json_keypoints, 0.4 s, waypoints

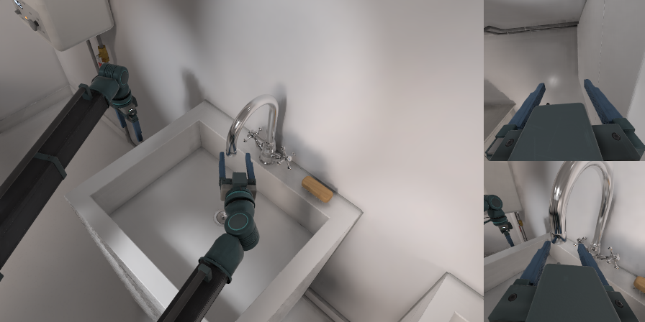R 852 136 287, 66 73 -20, 72 -68 -11, 56. L 796 571 95, 0 0 -100, 0 -100 0, 80. Camera 422 -273 1048, 45 41 -79, 69 -73 2
{"right": {"points": [772.5, 49.1, 310.4, 824.3, 162.0, 290.7, 878.9, 110.2, 282.4]}, "left": {"points": [796.5, 571.0, 215.1, 796.4, 520.9, 95.1, 796.4, 620.9, 95.0]}}

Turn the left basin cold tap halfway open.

{"right": {"points": [840.6, -1.4, 291.3, 876.2, 115.3, 260.5, 929.9, 67.8, 235.9]}, "left": {"points": [796.5, 571.2, 215.2, 796.3, 521.1, 95.3, 796.3, 621.1, 95.2]}}
